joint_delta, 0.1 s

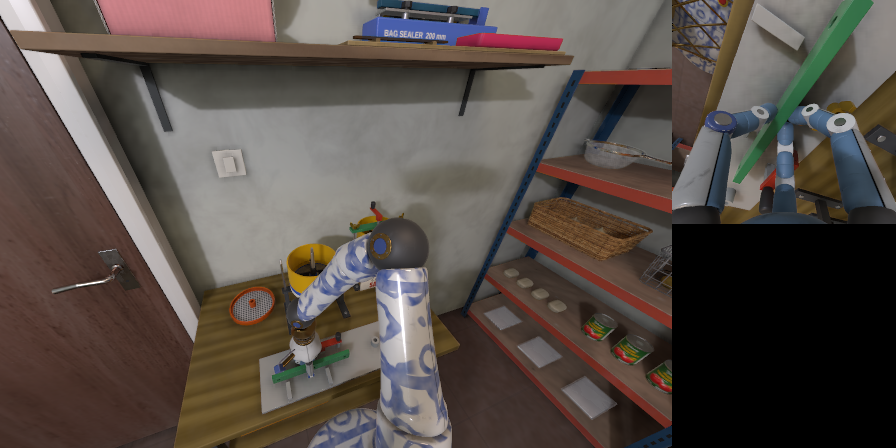R joints 24 36 45 130 -51 33 60, 396 90 882, 1 0 -100, 100 1 1, 11, tips 0 -16 146, 10 7 144, -9 7 145. Torso joints 576. Base. Camera 25 123 1622, 80 -27 -53, -32 -95 0

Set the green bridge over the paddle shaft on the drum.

R500500500500500500500489t500509496i497494498m504494497 B500500500
